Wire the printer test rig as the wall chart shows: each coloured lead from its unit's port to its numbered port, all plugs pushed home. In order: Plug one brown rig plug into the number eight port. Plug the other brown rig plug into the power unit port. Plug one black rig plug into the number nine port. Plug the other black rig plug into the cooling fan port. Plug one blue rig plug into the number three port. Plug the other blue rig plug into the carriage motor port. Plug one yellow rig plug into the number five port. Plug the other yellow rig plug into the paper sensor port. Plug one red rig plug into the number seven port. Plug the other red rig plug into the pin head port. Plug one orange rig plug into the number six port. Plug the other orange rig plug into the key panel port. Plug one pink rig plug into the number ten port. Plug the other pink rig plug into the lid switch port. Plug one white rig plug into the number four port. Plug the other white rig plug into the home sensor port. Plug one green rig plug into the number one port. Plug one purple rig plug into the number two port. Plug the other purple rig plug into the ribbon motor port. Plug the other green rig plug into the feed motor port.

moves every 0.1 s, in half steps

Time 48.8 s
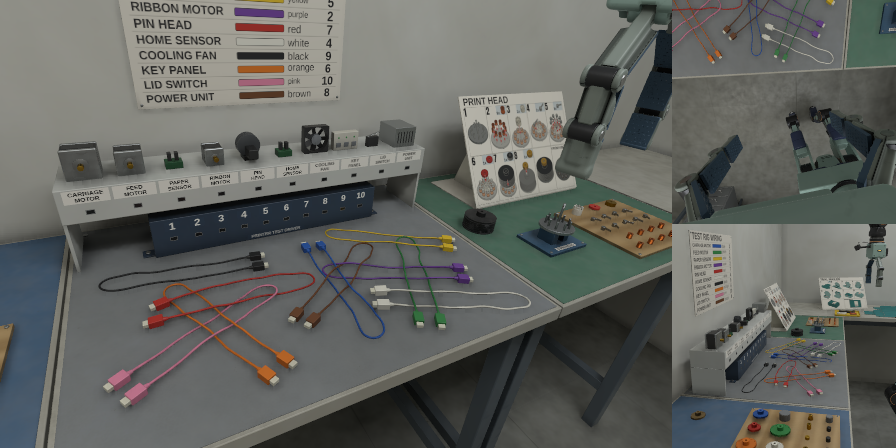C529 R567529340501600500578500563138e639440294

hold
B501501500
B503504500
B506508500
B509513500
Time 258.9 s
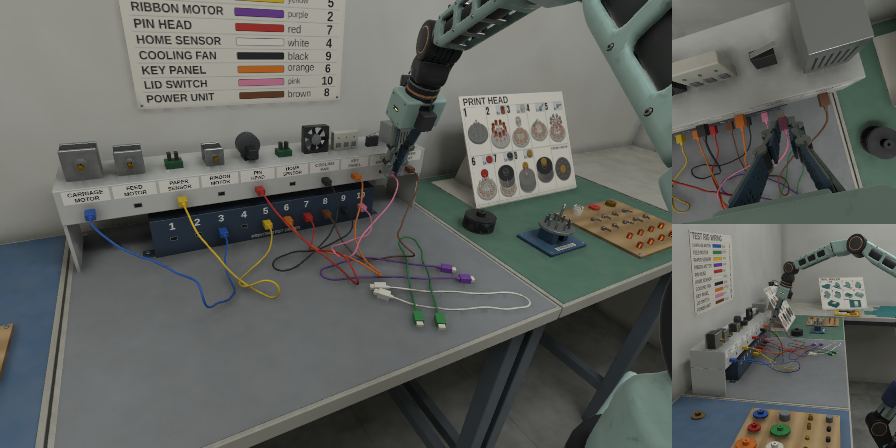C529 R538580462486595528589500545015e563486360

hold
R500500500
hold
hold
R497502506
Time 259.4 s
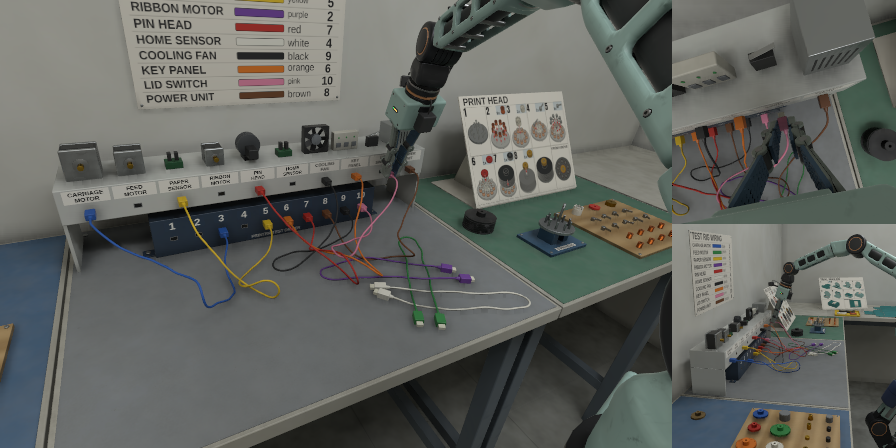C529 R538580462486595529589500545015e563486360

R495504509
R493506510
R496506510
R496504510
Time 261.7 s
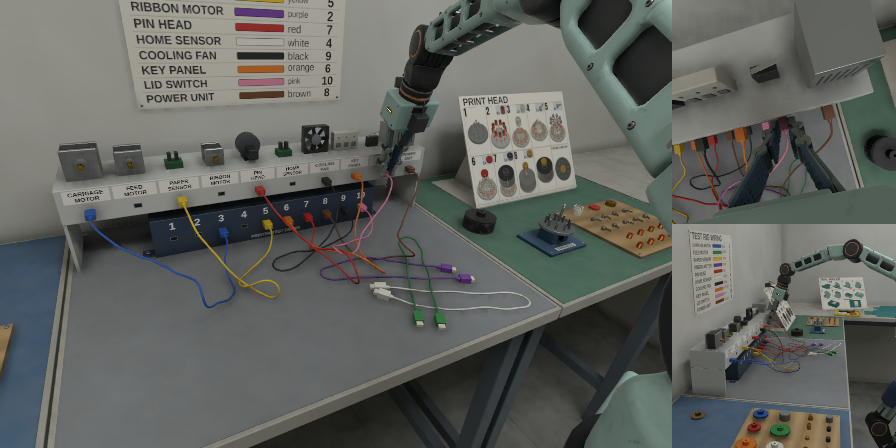C529 R536581467486595529589500545015e561491363

hold
hold
hold
R501492496500500500500
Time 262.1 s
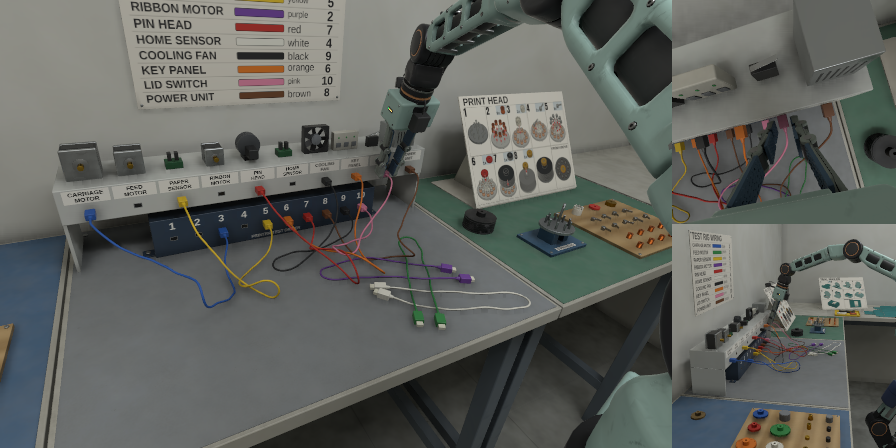C529 R536581466486595528589500545025e561491363

R505478486
R509464464
R513460437500498500500
R512466409499490499500e533412440
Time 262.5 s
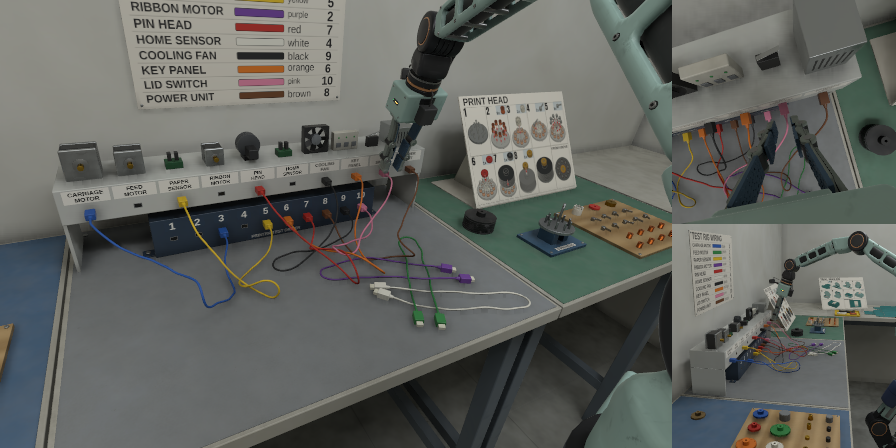C529 R538575458485595528589500545025e564480357

R510478391493478496500
R508492385489468495500
R502504385487464493500
R499512383489462492500
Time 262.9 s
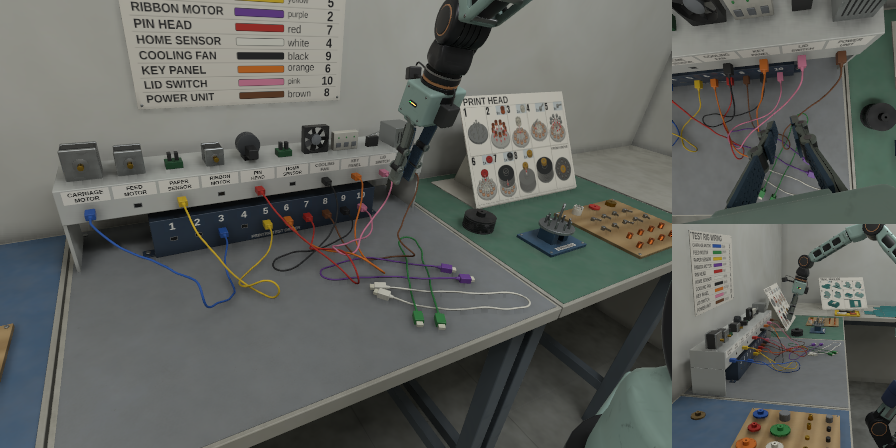C529 R539572433484597520578500563025e570465343

R498518384489464492500
R496526386489464492500
R496534388490464490500
R495542393491466489500
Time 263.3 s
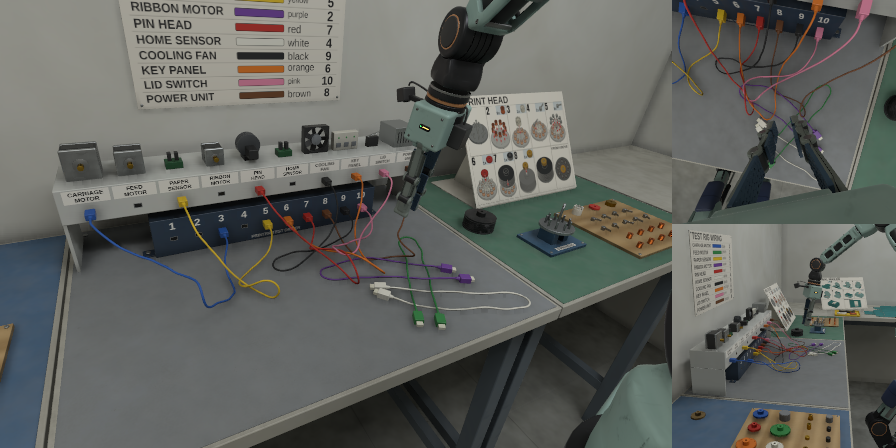C529 R539578408486599510558500582025e571457334

R495552401493470490500
R494558419493476493500
R496560444494482494500
R498554465496488496500
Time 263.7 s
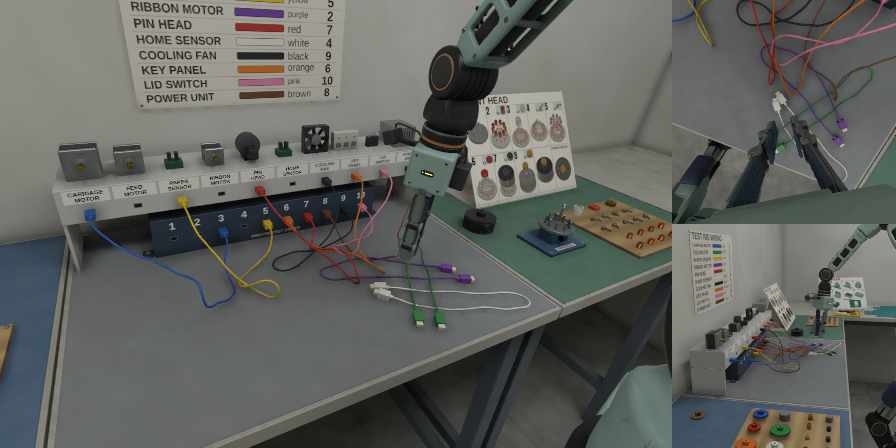C529 R537590391491600504541500591025e569456333

R498544482
R500526494
R501512499
hold
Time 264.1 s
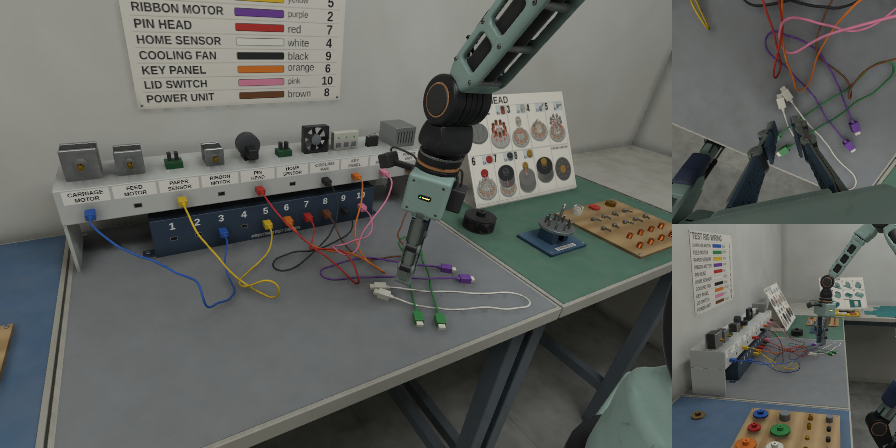C529 R537596388492600503539501592025e568458337

hold
hold
hold
R500500500500500500487
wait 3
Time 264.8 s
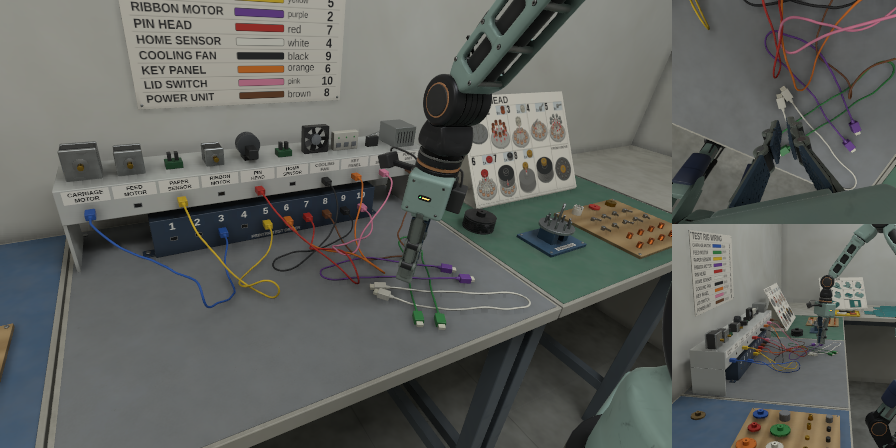C529 R537596388492600503539501592012e568458337

R497504500
R496514502500500497500
R494528503498500493500
R493540504497500492500
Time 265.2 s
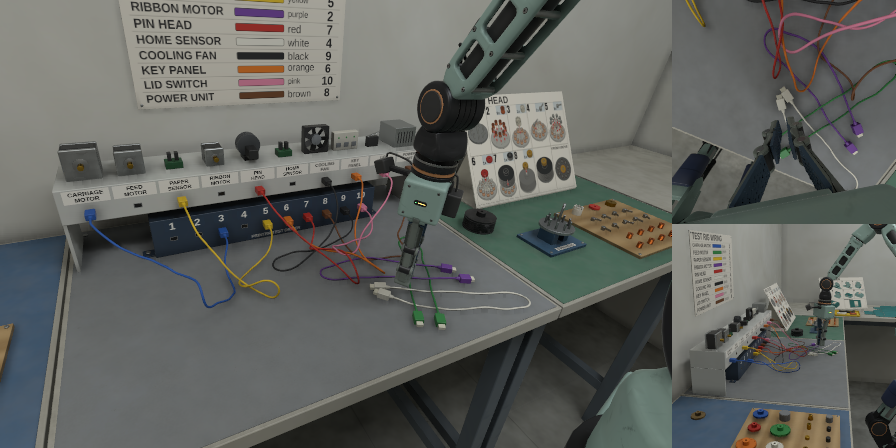C529 R537599388494600502539500592012e566460339

R493544504498500493500
R497542503
R499532501
R500524500500500500500
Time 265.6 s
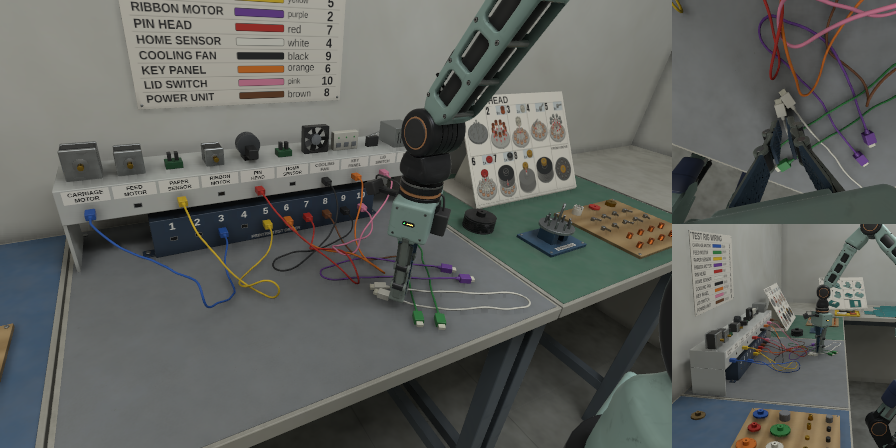C529 R536608389497600501539500592012e562466345

R500514500
R500506500
hold
hold
hold
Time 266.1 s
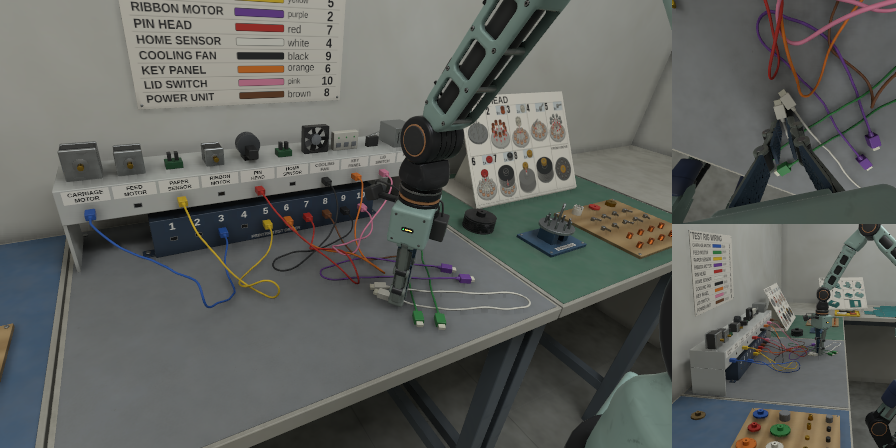C529 R536610389497600501539500592012e561467346

hold
R500500500500500500488
hold
hold
hold
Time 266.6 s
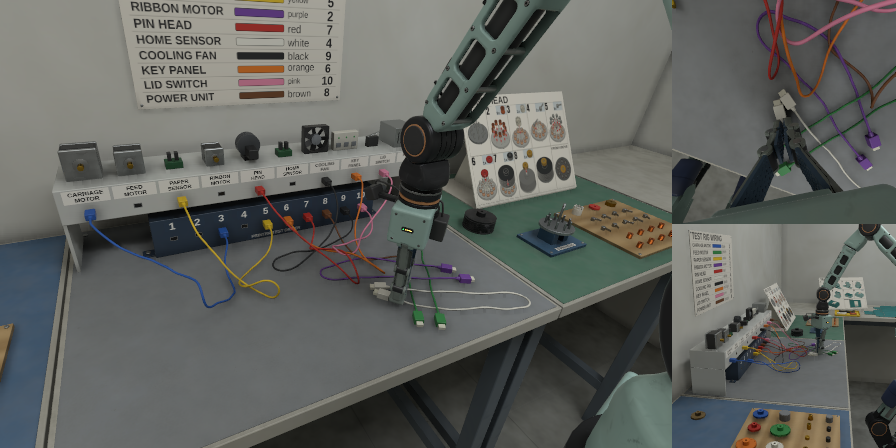C529 R536610389497600501539500592003e561467346

hold
hold
hold
hold
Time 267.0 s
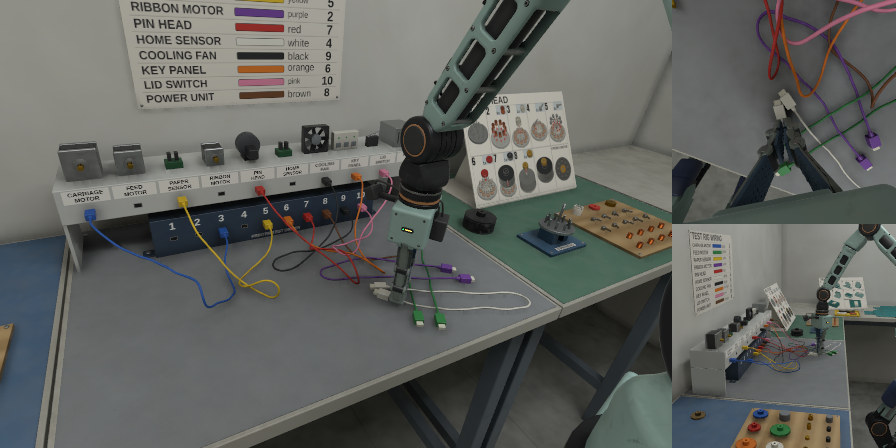C529 R536610389497600501539500592002e561467346

hold
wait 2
R499498499500498500500
R496494490500486500500
R493490482500472500500
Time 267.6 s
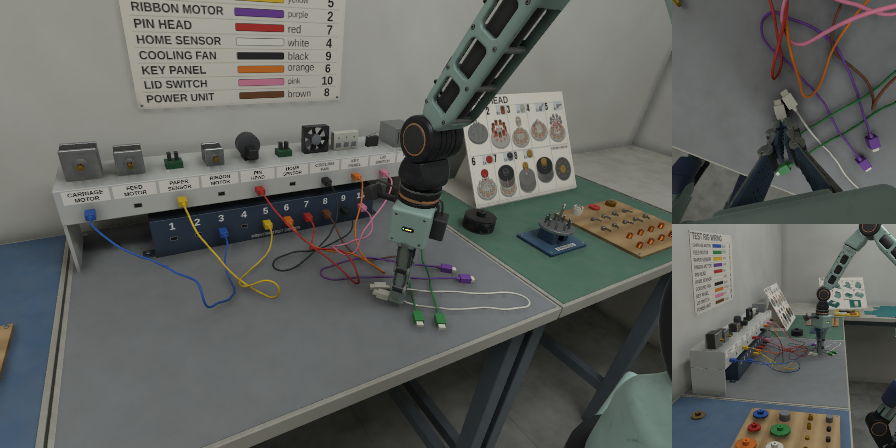C529 R535610388497600501535500594002e562466346

R491492478500458500500e520494494
R490498476500452500500
R490504482500458500500
R491508486499468501500
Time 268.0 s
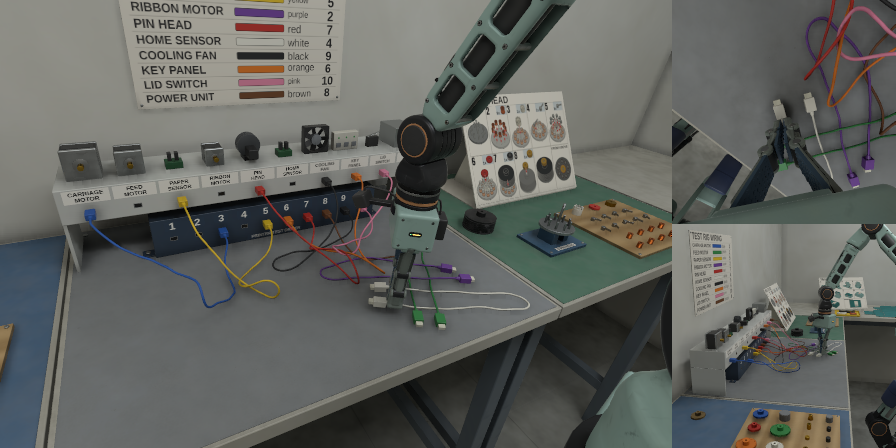C529 R533609384497600500504500600002e564465345

R497506492497482500500
R500502497500494500500
hold
R500500500500500500500
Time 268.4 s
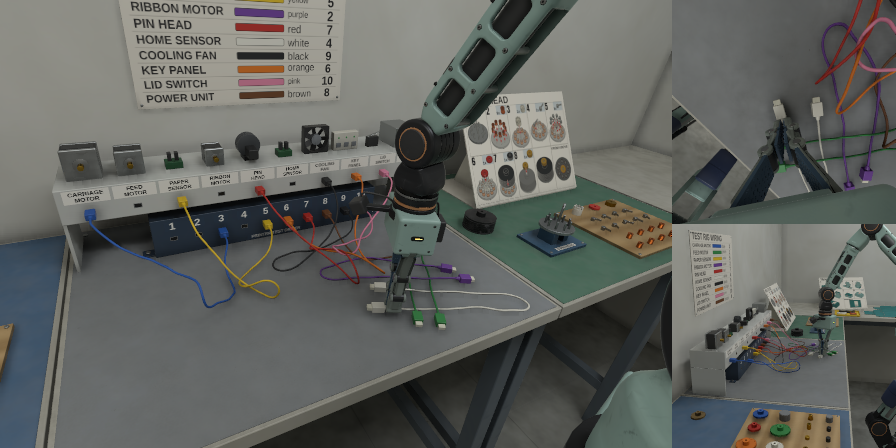C529 R532610382497600500495500600002e565466345

hold
hold
hold
R500500500500500500523
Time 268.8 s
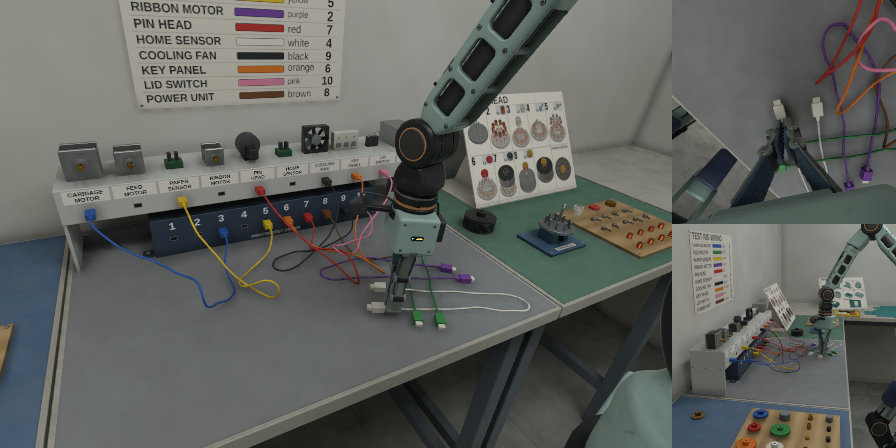C529 R532610382497600499495500600002e565466345

hold
hold
hold
hold
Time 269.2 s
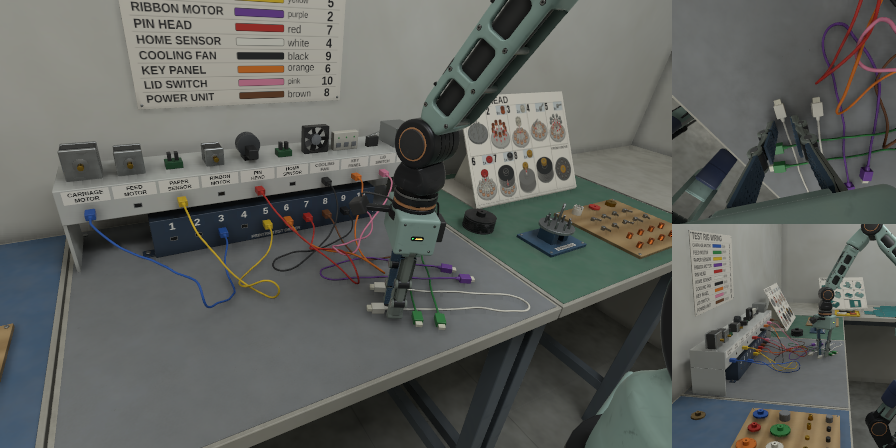C529 R532610382497600499495501600026e565466345

R500490503
R500474506500502503500
R500464517499506513500
R502462530499512524500
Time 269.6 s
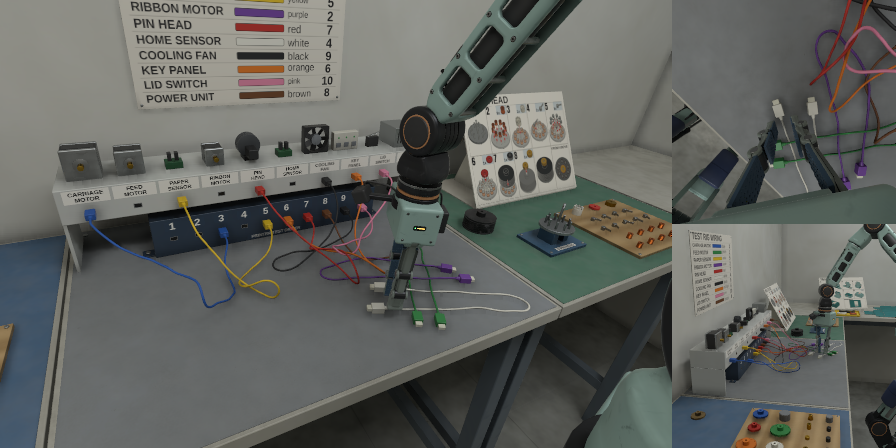C529 R532605384493600499497500600026e570464343

R505468541501516531500
R504476545501518534500
R504484542502516532500
R505492532503512525500
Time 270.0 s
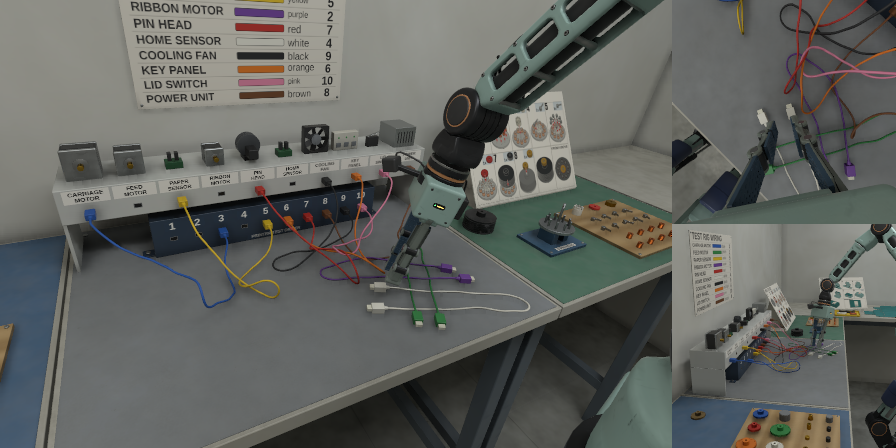C529 R533599393470595503509500600026e588469342

R502496518502508516500
R499498507500502506500
R499500501
hold
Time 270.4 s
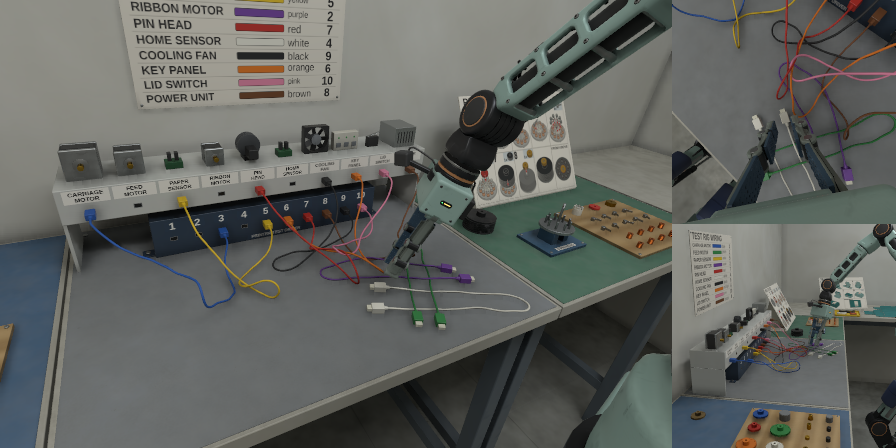C529 R533598396464593504512500599026e594471341

hold
R493512502500494503500
R487524505500488503500
R487538505500490503500
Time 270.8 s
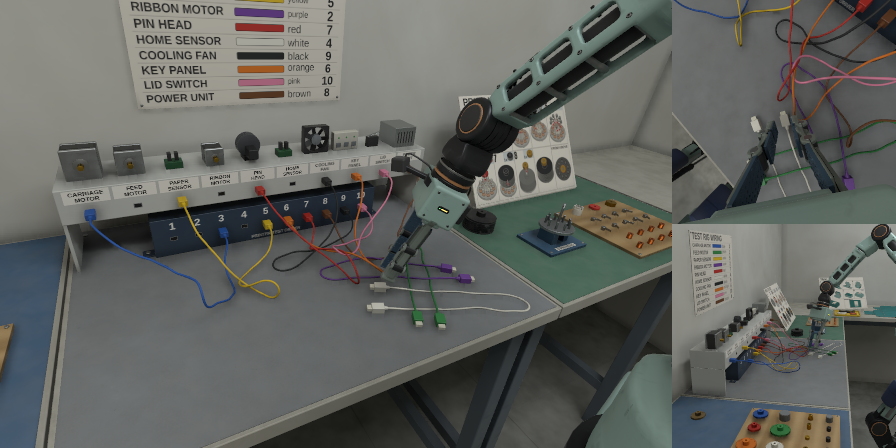C529 R532602396462592502507500600026e595475344

R490544502501494501500
R496538502
R499526501
R500512500
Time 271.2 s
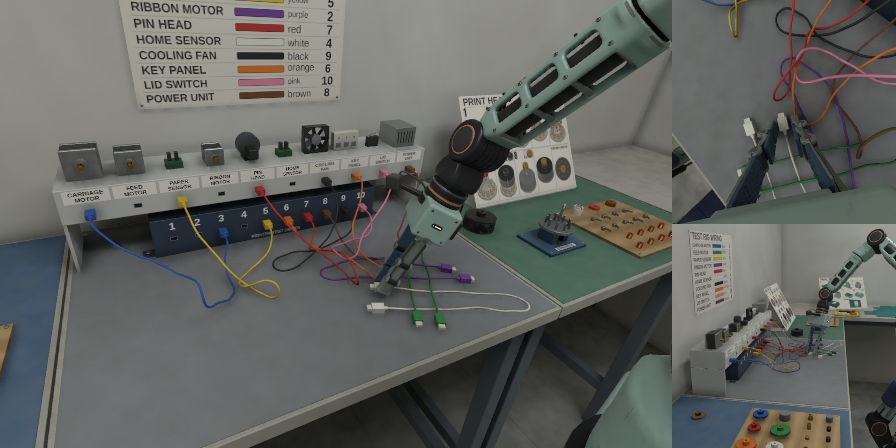C529 R531609397461592502505500600026e595480348

hold
hold
R500500500
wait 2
R500500500500500500475
hold
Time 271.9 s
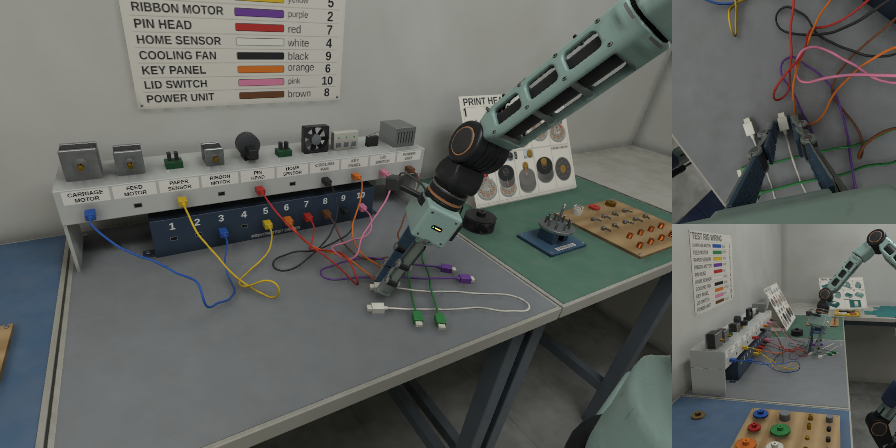C529 R531609397461592502505500600025e595480348

hold
hold
hold
hold
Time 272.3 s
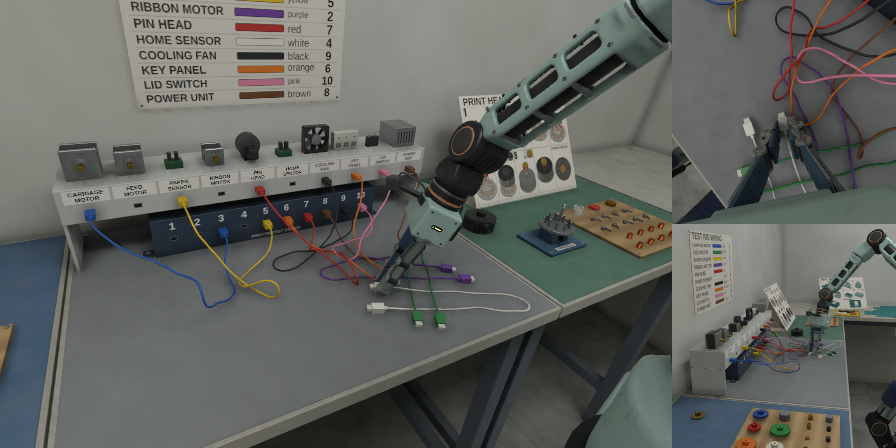C529 R531609397461592502505500600015e595480348

R497492497
R491474495
R471460486500508500500
R446452478499520501500
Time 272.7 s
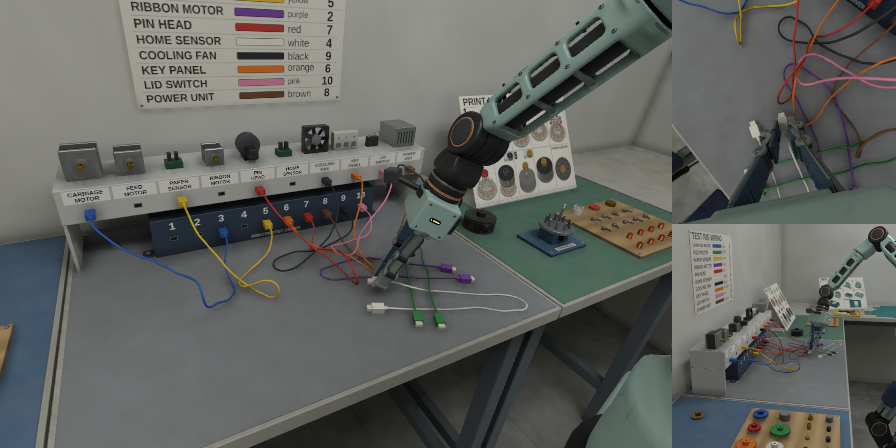C529 R528604395461592503508500600015e593476346

R420450473499530501500
R406450476499536501500
R399448487500538503500
R400450501501540501500
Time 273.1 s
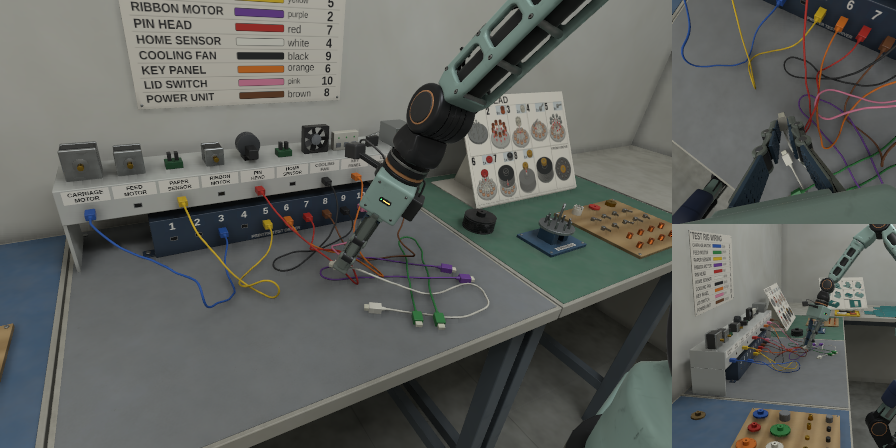C529 R508593391463592513533500594015e574462340

R403450515501542501500
R403448529501542501500
R407450541502542504500
R412452551503542503500
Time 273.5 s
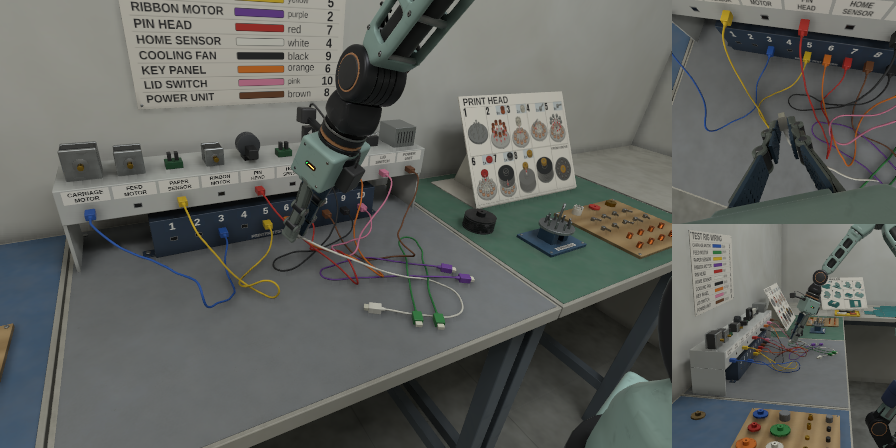C529 R488582397468591525562501579015e550456333

R415458563501542501500
R419464572503542503500
R428482578504540501500
R435508582503536500500
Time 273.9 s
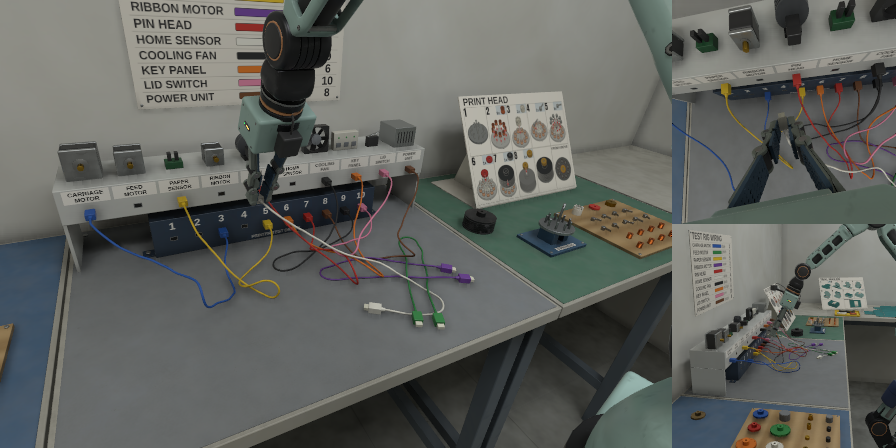C529 R471575413477591535583500555015e529460330

R450544569503526500500
R475584540
R495598520503502503500
R504590510
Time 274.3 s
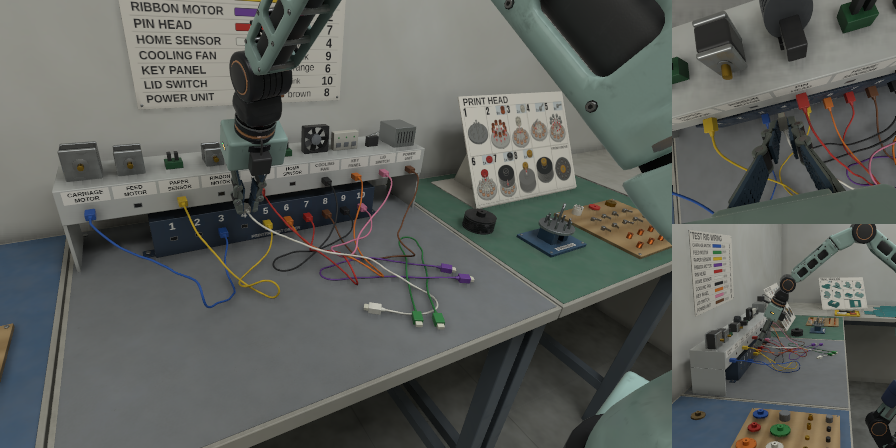C529 R464590423481590538589500545015e516474338

R504570504500500500500
R501548501
R501528501
R501512501
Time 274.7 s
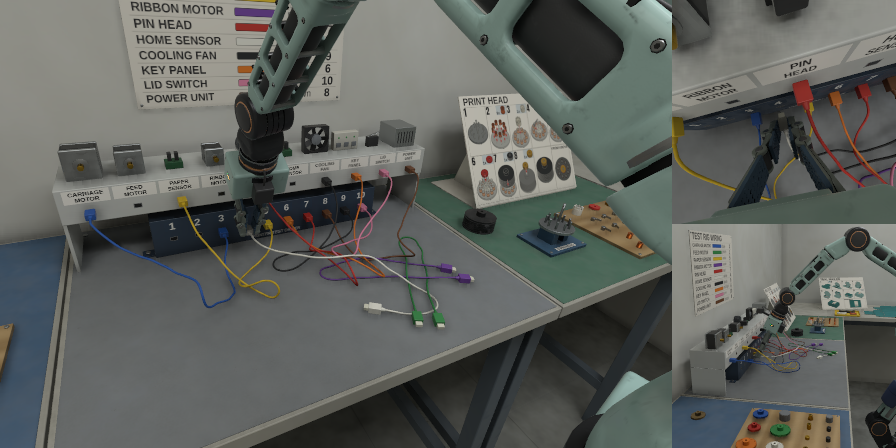C529 R464601424481590538589500545015e514480342

hold
hold
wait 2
R497500506
R493502510
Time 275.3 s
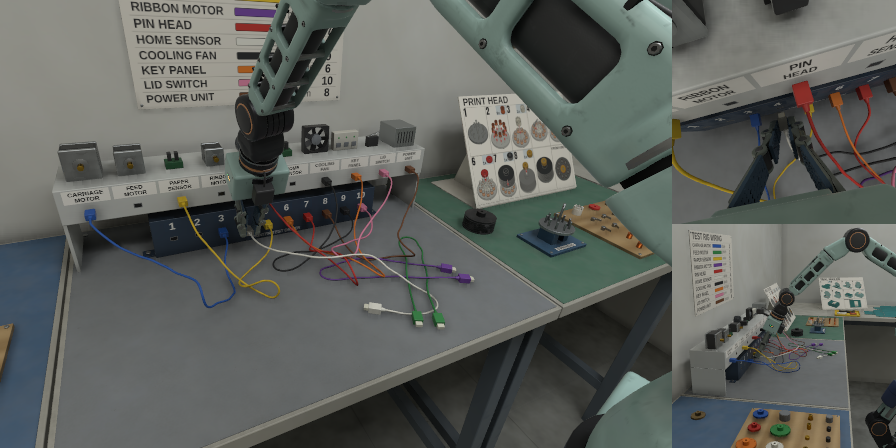C529 R464601425481590538589500545015e514481342

R495506511
R496506510
R496504507501500501500
R495504509
